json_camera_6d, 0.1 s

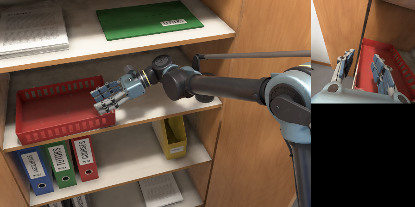R -195 -8 1058, -89 45 -1, -31 -61 73, 60. Camera 1638, 0 -77 -64
{"arm": {"position": [-0.195, -0.008, 1.058], "rotation": [-0.321, -0.655, -0.684, -0.314, -0.608, 0.729], "gripper": 0.060}}

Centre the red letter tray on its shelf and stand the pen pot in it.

{"arm": {"position": [-0.195, -0.008, 1.058], "rotation": [-0.321, -0.655, -0.684, -0.313, -0.608, 0.729], "gripper": 0.060}}
